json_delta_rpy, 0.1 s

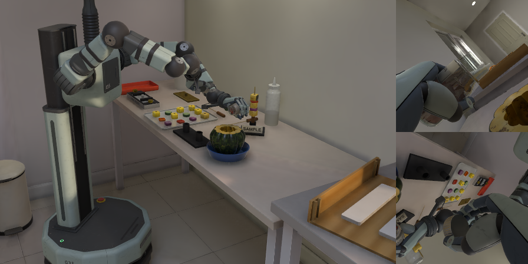R 544 -31 284, 53 72 -45, -84 39 -36, 34, tips 12 17 105, 18 62 106, 4 63 105, -11 54 102. L 684 33 162, 59 -54 -60, -55 28 -79, 0, tips 12 -29 101, 18 -49 102, 4 -34 98, -11 -41 100. Base. Camera 964 -1591 747, -25 89 -37, 96 28 1

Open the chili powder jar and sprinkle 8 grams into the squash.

{"right": {"grip": 0.22}, "left": {"position": {"x": 0.2, "y": 0.0, "z": -1.1}, "rotation": {"roll": 3.7, "pitch": -1.2, "yaw": -0.1}}}
